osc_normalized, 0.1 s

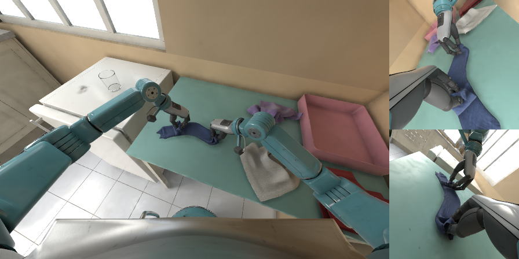R 456 -92 837, 8 9 -99, 67 73 12, 0, tips 15 36 125, 22 50 125, 4 50 126. L 508 69 850, -3 10 -99, -22 97 10, 8, tips 15 -35 124, 22 -56 126, 4 -59 125. Base. Head 0 55. Camera 147 0 1334, 57 0 -82, 0 -100 0

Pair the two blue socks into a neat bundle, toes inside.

[0.000, 0.000, 0.000, 0.000, 0.000, 0.000, 1.00, 0.000, 0.000, 0.000, 0.000, 0.000, 0.000, 0.000, 0.000, 0.000, 0.000, 0.000, 0.000, 0.000, 0.000, 0.000, 0.29, 0.000, 0.000, 0.000, 0.000, 0.000, 0.000, 0.000, -0.015, -0.001, 0.000, 0.000, 0.000, 0.000, 0.000]
